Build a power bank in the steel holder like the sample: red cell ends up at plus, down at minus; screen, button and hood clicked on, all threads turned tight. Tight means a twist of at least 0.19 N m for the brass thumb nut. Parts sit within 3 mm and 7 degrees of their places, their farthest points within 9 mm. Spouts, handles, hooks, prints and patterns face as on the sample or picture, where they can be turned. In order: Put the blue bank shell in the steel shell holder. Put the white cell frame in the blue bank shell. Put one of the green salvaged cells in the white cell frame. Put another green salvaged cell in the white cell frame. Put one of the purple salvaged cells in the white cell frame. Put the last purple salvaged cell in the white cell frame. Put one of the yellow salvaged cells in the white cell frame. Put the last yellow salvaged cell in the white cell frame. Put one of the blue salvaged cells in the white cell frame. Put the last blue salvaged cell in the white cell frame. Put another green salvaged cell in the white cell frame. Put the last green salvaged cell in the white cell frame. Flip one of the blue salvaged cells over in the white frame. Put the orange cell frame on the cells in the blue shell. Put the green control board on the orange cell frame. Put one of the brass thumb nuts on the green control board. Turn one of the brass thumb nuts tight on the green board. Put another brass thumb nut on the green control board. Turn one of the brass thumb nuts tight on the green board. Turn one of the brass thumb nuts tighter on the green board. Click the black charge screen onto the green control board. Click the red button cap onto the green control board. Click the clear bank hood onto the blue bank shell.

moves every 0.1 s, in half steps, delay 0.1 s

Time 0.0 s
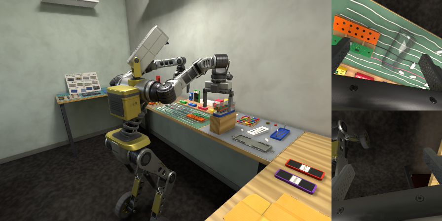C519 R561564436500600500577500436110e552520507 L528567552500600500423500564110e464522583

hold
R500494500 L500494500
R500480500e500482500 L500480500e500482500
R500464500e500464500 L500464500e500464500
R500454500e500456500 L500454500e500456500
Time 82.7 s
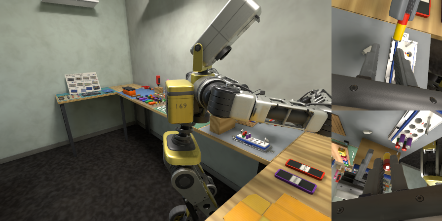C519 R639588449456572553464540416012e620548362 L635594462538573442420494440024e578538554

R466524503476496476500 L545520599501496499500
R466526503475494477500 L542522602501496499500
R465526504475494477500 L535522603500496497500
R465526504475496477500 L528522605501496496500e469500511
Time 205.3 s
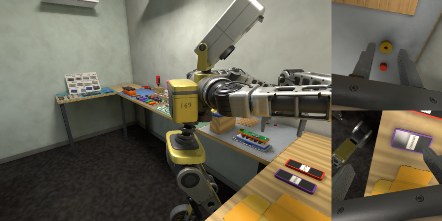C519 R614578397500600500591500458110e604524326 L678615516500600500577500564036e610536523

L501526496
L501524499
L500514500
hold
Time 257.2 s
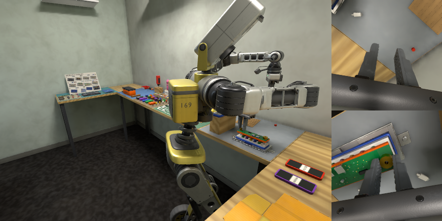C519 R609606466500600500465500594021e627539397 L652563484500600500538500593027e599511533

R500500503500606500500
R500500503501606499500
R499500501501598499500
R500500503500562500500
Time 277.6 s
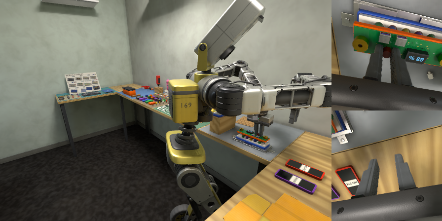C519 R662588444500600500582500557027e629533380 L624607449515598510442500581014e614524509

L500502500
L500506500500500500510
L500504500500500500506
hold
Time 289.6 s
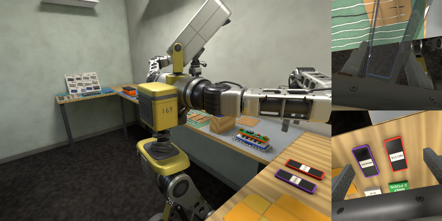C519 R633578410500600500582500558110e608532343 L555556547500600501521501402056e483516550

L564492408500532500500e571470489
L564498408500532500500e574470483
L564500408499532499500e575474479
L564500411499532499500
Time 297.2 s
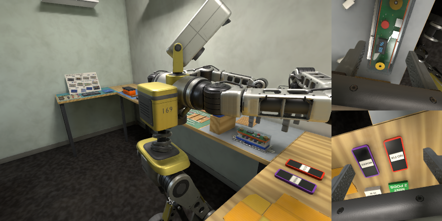C519 R633578410500600500582500558110e608532343 L619592453501600500420500441065e560528495

L500464500e496472496
L500484500e499490499
hold
L500500500
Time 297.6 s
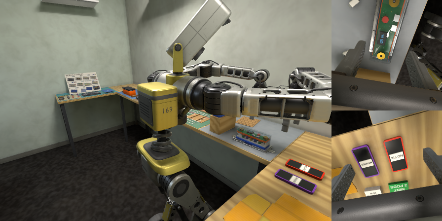C519 R633578410500600500582500558110e608532343 L619583453500600500419500441065e559522494

hold
hold
hold
hold
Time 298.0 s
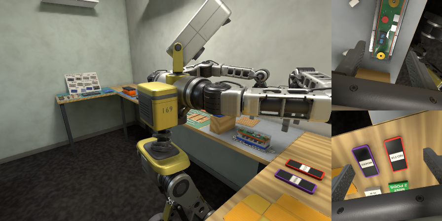C519 R633578410500600500582500558110e608531343 L619583453500600500419500441065e559522494

hold
hold
hold
hold
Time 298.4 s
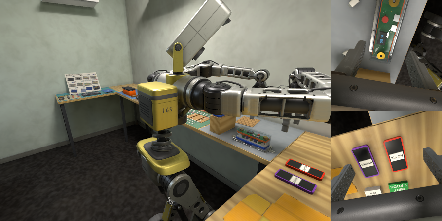C519 R633578410500600500582500558110e608531343 L619583453500600500419500441065e559522494

done
